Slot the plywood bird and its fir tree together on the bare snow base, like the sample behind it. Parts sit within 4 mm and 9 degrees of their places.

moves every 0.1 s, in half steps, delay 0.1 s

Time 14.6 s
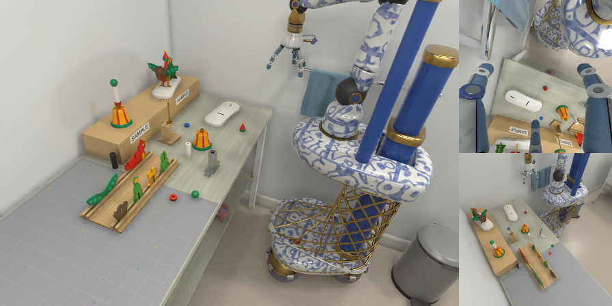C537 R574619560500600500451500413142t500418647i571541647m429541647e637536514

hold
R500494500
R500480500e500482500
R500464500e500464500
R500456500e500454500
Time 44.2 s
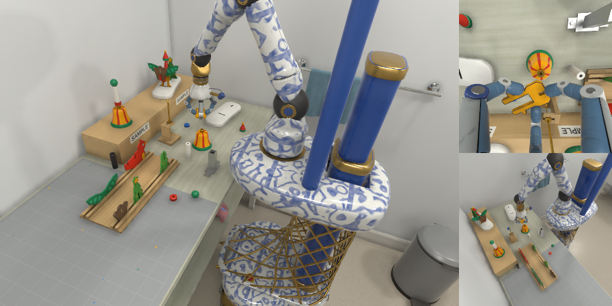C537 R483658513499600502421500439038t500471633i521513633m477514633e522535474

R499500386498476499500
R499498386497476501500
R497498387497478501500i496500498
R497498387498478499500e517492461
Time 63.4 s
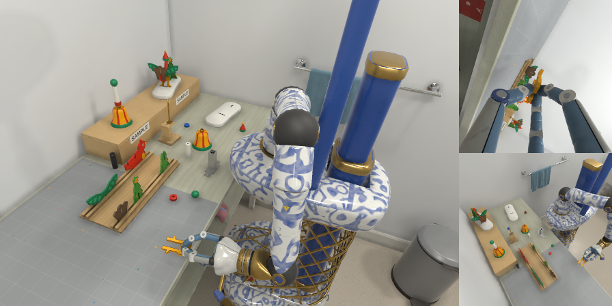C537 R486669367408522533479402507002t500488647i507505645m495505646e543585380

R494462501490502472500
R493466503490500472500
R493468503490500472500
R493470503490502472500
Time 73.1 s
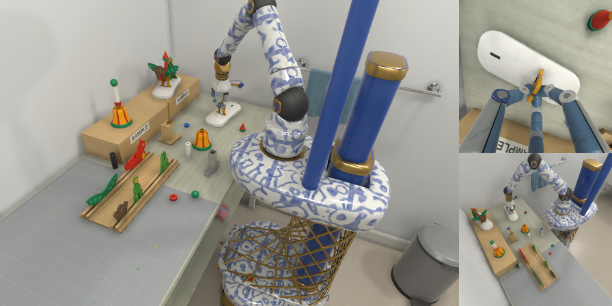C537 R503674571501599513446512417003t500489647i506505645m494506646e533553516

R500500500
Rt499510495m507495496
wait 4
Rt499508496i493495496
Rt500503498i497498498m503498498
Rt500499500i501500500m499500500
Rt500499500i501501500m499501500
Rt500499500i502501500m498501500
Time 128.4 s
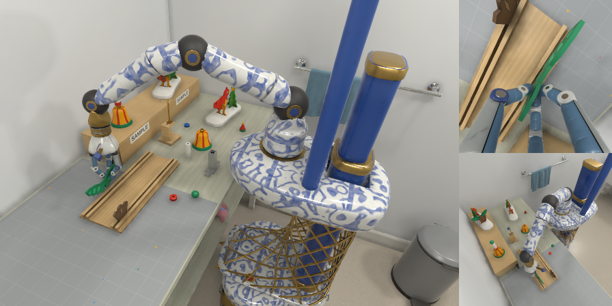C537 R413669436502599483405507531003t500487647i506505646m494505646e483573456

R548412544500476500500
R557424558498474499500
R566438566498474499500
R570450571500474500500
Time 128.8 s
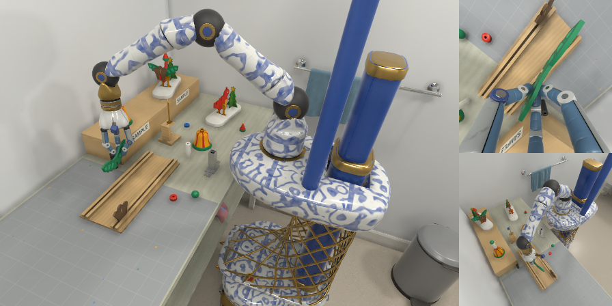C537 R423652447504598483401506514003t500487647i506505646m494505646e492557462

R571462577500474500500
R572470580499474497500
R573478585499474497500
R572482587501474498500
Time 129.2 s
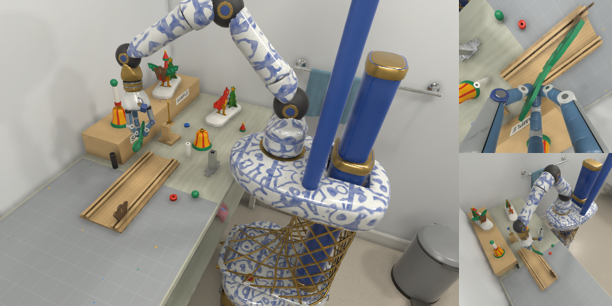C537 R438644463506598484400506495003t500487647i506505646m494505646e504546469

R571484588501474498500
R567486591500474500500
R564488591500474500500
R564486591501474498500
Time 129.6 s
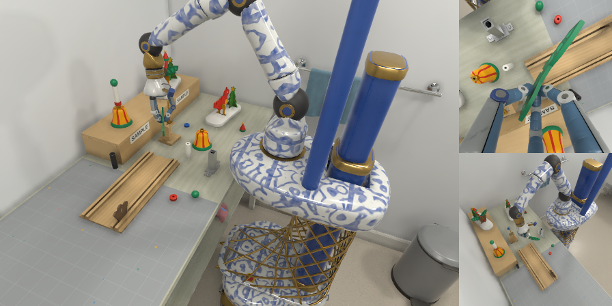C537 R453641482508599485403505476002t500487647i506505646m494505646e515539476

R561486592501474498500
R559486595500474500500
R556486596500474500500
R553486596501474498500
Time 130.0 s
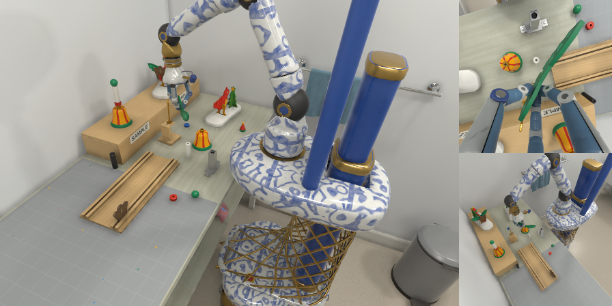C537 R465638502511599487409504458002t500487647i506505646m494505646e523537481

R552486598501474498500
R550486598500474500500
R547486599500474500500
R546488601500474500500
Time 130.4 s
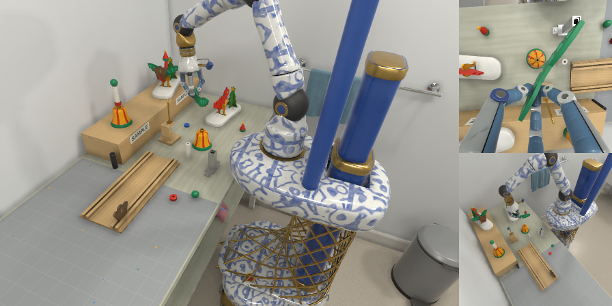C537 R476635523513599489419504442002t500487647i506505646m494505646e527537487

R543490601500474500500
R542490603502476501500
R538496605503476499500
R536502604501474498500
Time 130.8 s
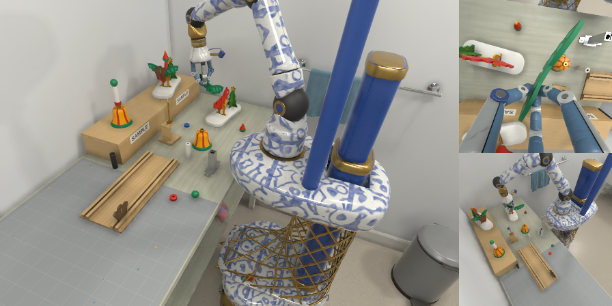C537 R485633545514599491431503428002t500487647i506505646m494505646e529540496

R533512604500474500500
R531522601502474501500
R526540587502478501500
R518556567502484501500
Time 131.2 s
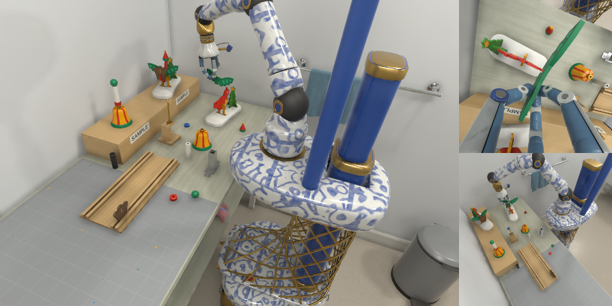C537 R492636567516599494446503416002t500487647i506505646m494505646e529548508

R509564537502490501500
R501558513
R499542502
R498524499
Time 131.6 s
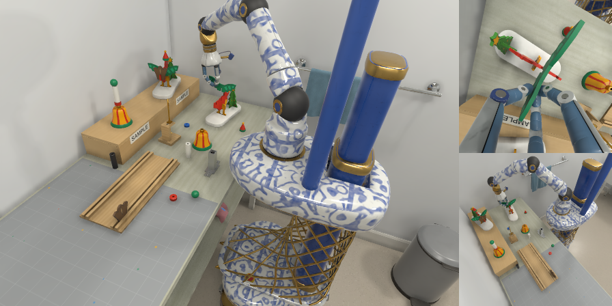C537 R494649574516599495451503413002t500487647i506505646m494505646e527555516

R499512497
hold
hold
R500500500
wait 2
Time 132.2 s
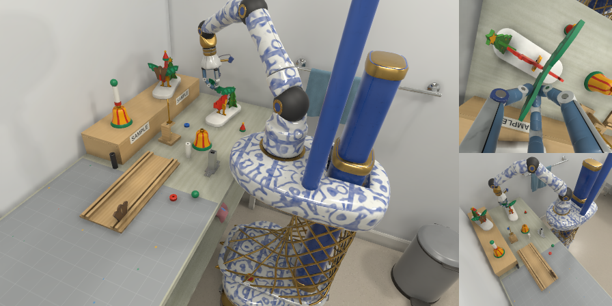C537 R494651574515599495451503413002t500487647i506505646m494505646e527556516

hold
R500502500
R498506499501500498500
R498508499499500497500
R499510497498500496500
R499510497499500494500
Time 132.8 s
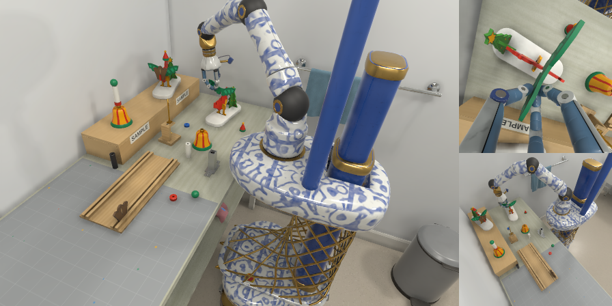C537 R494652574516599495451504413002t500487647i506505646m494505646e526557517

R499510497499500494500
R499510497
R500512500
R500510500
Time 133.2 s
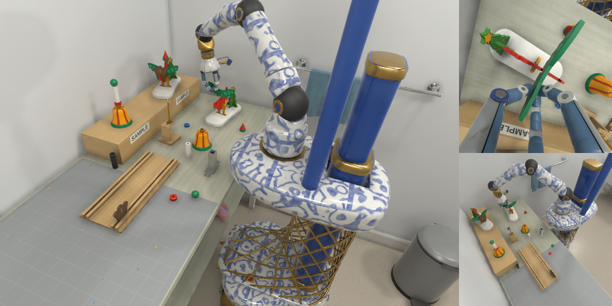C537 R493654573519598494451504413002t500487647i506505646m494505646e524559517

R500510500
R500510500
R500510500
R501510498
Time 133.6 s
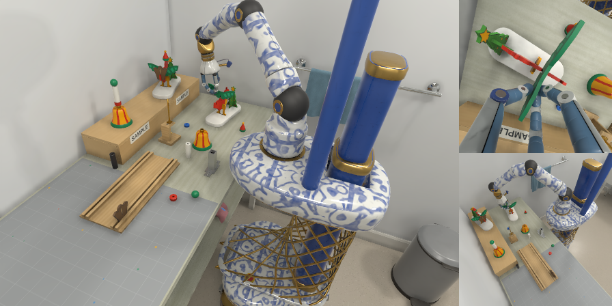C537 R493657573519598494451504413002t500487647i506505646m494505646e524560518

R501512498
R500512500
R500510500
R500510500
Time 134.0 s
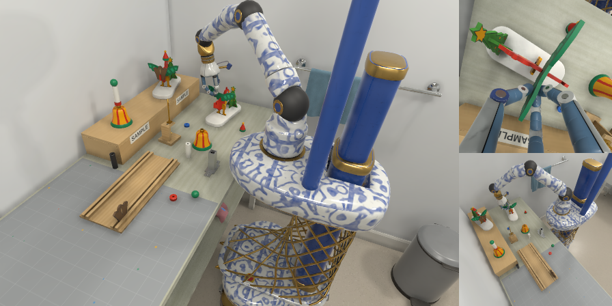C537 R493659573519598494451504413002t500487647i506505646m494505646e524561519

R500510500
R500510500
R501510498
R501510498
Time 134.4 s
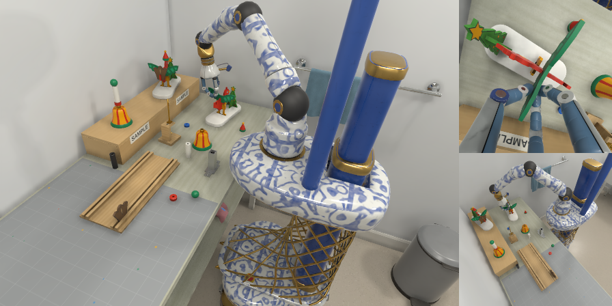C537 R493662573519598494451504413002t500487647i506505646m494505646e523562519

R500510500
R498508499
hold
R500500500
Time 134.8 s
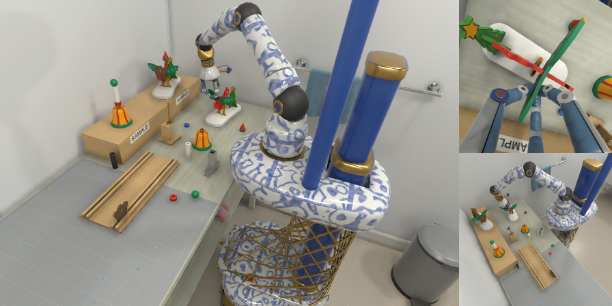C537 R493664573519598494451504413002t500487647i506505646m494505646e523563520

hold
hold
Rt500506497i493495496m507496496
Rt500502499i498499499m502499499
Rt500499500i501500500m499500500
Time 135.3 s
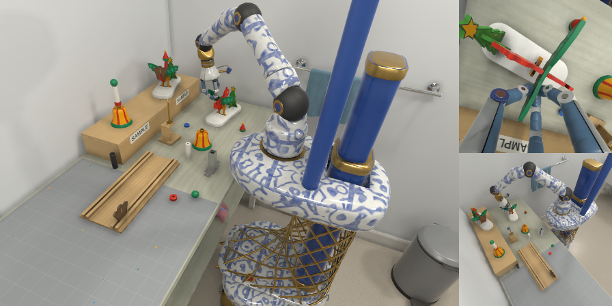C537 R493664573519598494451504413003t500487647i506505646m494505646e523563520

Rt500499500i501501500m499501500
Rt500498500i502501500m498501500
Rt500498500i502501500
Rt500493500i509504500m493504500
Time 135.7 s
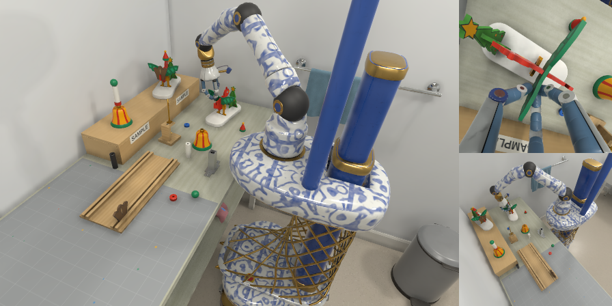C537 R493664573519598494451504413007t500485647i507506647m492506647e523563520

Ri510504500m492504500
Rt500497499i508503500
hold
hold
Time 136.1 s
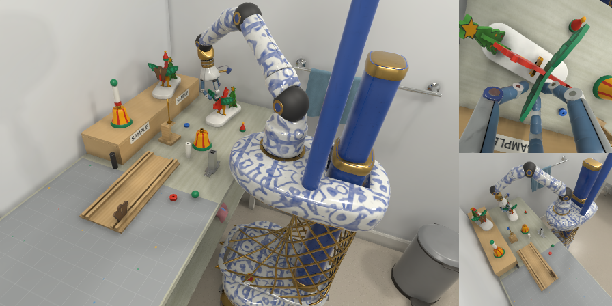C537 R493664573519598494451504413022t500479647i515510646m485509647e523563520

Rm499500500
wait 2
R500486500t500496500i504502500m496502500
R498470499t500493500i507504500m493504500
R499448494
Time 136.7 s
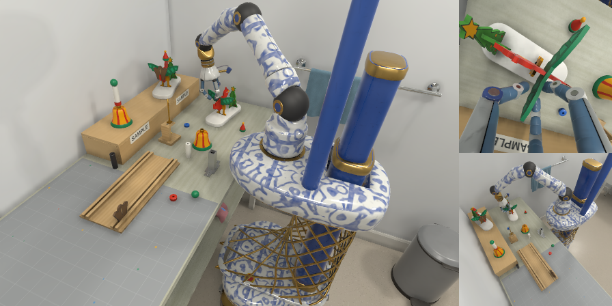C537 R493664573519598494451504413024t500480646i517510646m483510647e523562519

R499432487498502499500i504502500
R495434458500508500500
R490446426503514499500
R488464400503518499500
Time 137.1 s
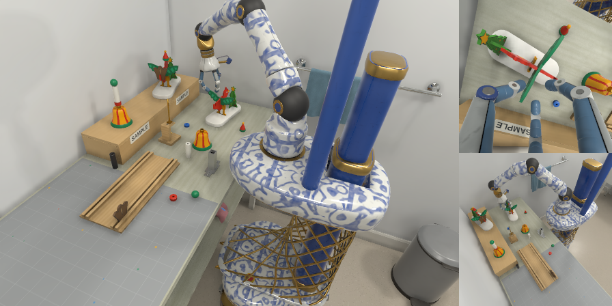C537 R493652571519598494450504413038t500473646i523513646m477514647e525555514

R484478391502524501500
R481490388502526501500
R479494385503526499500
R476500385503528499500
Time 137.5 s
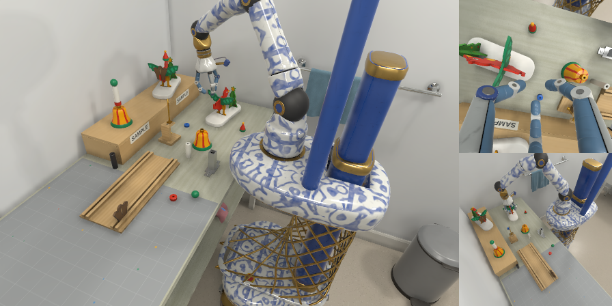C537 R490645547517598494436507423038t500473646i523513646m476514647e527543500

R475502387502528501500
R472504387502526501500
R472504387503526499500
R469504388503526499500
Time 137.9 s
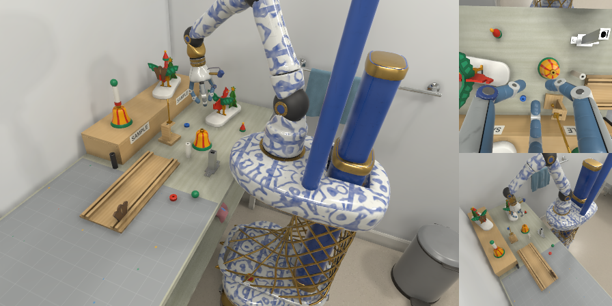C537 R485645526516599493424508436038t500473646i523513646m476514647e528537488

R465506390502526501500
R465506390502526501500
R463504391502526501500
R460504391502526501500
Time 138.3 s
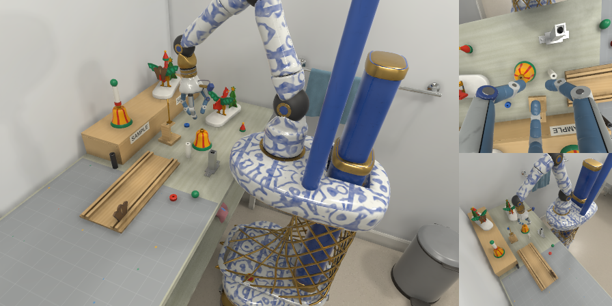C537 R478647499514599494412510454038t500473646i523513646m476514647e527534478

R459504393502526501500
R458506394503528502500
R455506395503528502500
R452504396502526501500
